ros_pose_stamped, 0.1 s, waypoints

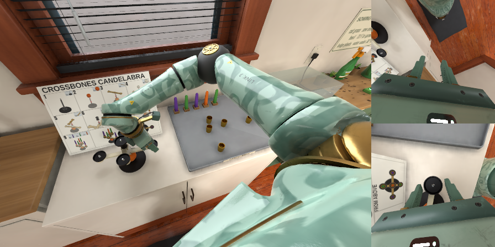R 484 -120 91, 1 -30 -95, -100 -3 -1, 56. L 352 240 262, 0 0 -100, -45 89 0, 40. Base. Head -37 48. Camera 154 -47 553, 54 -40 -74, -60 -80 0
right_pose: {position: {x: 0.4842, y: -0.1198, z: 0.0909}, orientation: {x: 0.708, y: -0.689, z: 0.111, w: 0.103}}
right_gripper: {position: 0.0560}
left_pose: {position: {x: 0.3515, y: 0.2401, z: 0.2625}, orientation: {x: 0.231, y: -0.973, z: 0.001, w: 0.001}}
left_gripper: {position: 0.0403}
base: {forward: 0.0000, left: 0.0000, turn_left: 0.000}
head: {pan: -0.639, tilt: 0.833}

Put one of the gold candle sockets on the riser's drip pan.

right_pose: {position: {x: 0.4842, y: -0.1198, z: 0.0929}, orientation: {x: 0.709, y: -0.689, z: 0.107, w: 0.108}}
left_pose: {position: {x: 0.3510, y: 0.2393, z: 0.2624}, orientation: {x: 0.232, y: -0.973, z: 0.002, w: 0.003}}
base: {forward: 0.0007, left: 0.0001, turn_left: 0.000}
head: {pan: -0.638, tilt: 0.834}
